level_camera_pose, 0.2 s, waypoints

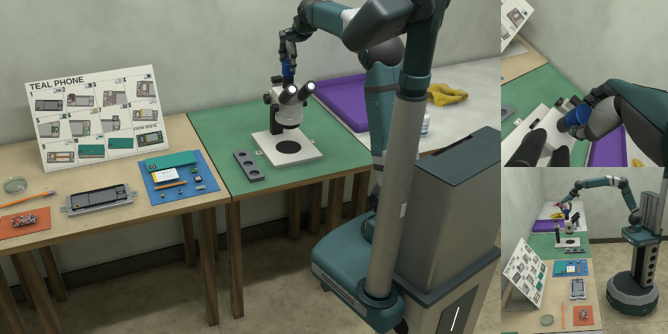R 110 631 1515, -1 100 1, -34 -1 94, 38, tips 16 18 124, 21 72 125, 4 71 125. Base. Camera 947, -1 56 83, 100 2 0
R528658629499600501466499594038t500500500i500500500m500500500 B500500500

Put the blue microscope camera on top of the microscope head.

R527657629499600501466499594047t500495500i500505500m500505500
